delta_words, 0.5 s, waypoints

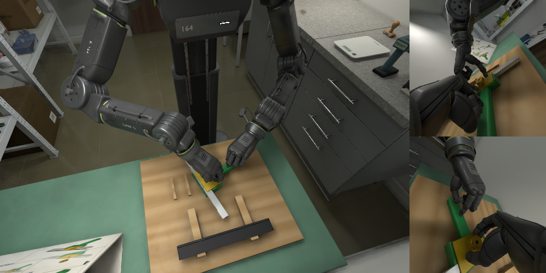R 1 562 293, -1 100 0, 91 1 -42, 35, tips 13 15 104, 20 63 106, 5 63 106, -9 35 50, -18 34 45. L 67 573 334, -26 93 -27, 64 38 67, 0, tips 18 -37 67, 14 -45 106, 5 -36 62, -9 -34 56, -19 -33 51. Base. Camera 613, -2 79 61, 100 2 0

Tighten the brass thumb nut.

R near 2 tipaway 1 ccw 46 tipright 1t500500500i500499500m500499500r500499505l501499504 L down 13 near 1 tipaway 1 tipright 1t500500500i498502499m501500500r500500500l501500501 B500500500
